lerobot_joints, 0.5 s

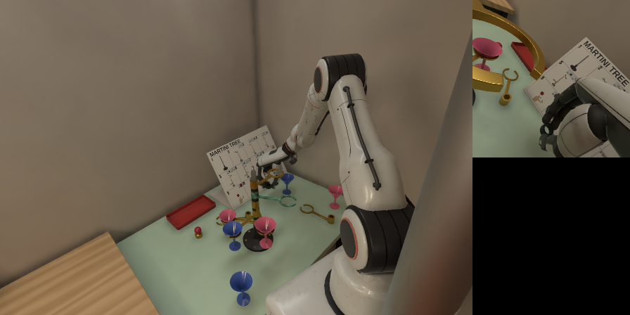R joints 30 44 94 50 48 -129, 668 -191 119, 6 1 -100, 80 60 5, 18, tips 22 45 176, 33 85 178, 9 85 178, -14 61 80, -31 59 73. Torso joints 576. Base. Camera -106 367 790, 78 -41 -48, -51 -86 -9
{"j1.pos": 30.2, "j2.pos": 43.9, "j3.pos": 94.5, "j4.pos": 50.0, "j5.pos": 47.9, "j6.pos": -129.1, "grip.pos": 14, "thumb_x.pos": 21.6, "thumb_y.pos": 45.3, "thumb_z.pos": 176.5, "index_x.pos": 33.4, "index_y.pos": 85.4, "index_z.pos": 177.9, "middle_x.pos": 9.1, "middle_y.pos": 84.7, "middle_z.pos": 178.1, "ring_x.pos": -14.2, "ring_y.pos": 60.9, "ring_z.pos": 79.8, "little_x.pos": -31.1, "little_y.pos": 59.5, "little_z.pos": 72.6, "t1.pos": 576.2, "forward.pos": 0.0, "left.pos": 0.0, "turn_left.pos": 0.0}

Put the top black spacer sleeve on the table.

{"j1.pos": 31.2, "j2.pos": 58.3, "j3.pos": 83.5, "j4.pos": 47.9, "j5.pos": 53.4, "j6.pos": -140.4, "grip.pos": 3, "thumb_x.pos": 21.8, "thumb_y.pos": 53.9, "thumb_z.pos": 174.1, "index_x.pos": 32.5, "index_y.pos": 80.8, "index_z.pos": 176.7, "middle_x.pos": 9.0, "middle_y.pos": 80.5, "middle_z.pos": 176.6, "ring_x.pos": -14.4, "ring_y.pos": 61.3, "ring_z.pos": 79.4, "little_x.pos": -30.1, "little_y.pos": 58.6, "little_z.pos": 73.0, "t1.pos": 576.3, "forward.pos": 0.1, "left.pos": -0.1, "turn_left.pos": 0.0}
